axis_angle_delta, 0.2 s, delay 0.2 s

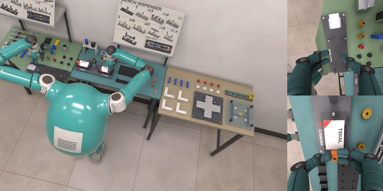R 467 -84 855, 0 0 -100, 100 3 0, 11, tips 0 -16 129, 12 12 131, -12 13 130. L 314 406 948, 1 0 -100, 98 -18 1, 30, tips 0 24 146, 12 -23 146, -12 -23 146. Base. Camera -600 -367 2462, 49 -1 -87, 21 -97 13

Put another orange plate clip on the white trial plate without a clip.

right position: 0.0 0.1 -0.9; rotation: -0.22 0.97 -0.06 0.6; gripper: 0.8; thumb: 0.0 0.2 -0.1; index: 0.0 -0.1 -0.1; middle: 0.0 -0.1 -0.1
left position: 0.0 0.0 0.0; gripper: 3.0; thumb: 0.0 0.0 0.0; index: 0.0 0.0 0.0; middle: 0.0 0.0 0.0
base: 0.0 0.0 0.0
